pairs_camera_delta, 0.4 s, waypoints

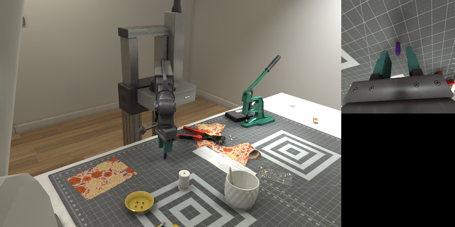R -23 143 1144, -3 91 41, -47 -37 80, 34. Base. Camera 663, 3 -91 -41

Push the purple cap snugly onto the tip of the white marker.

position x=-1 y=+38 z=+17 | base forward=+0 left=+0 turn_left=+0.0
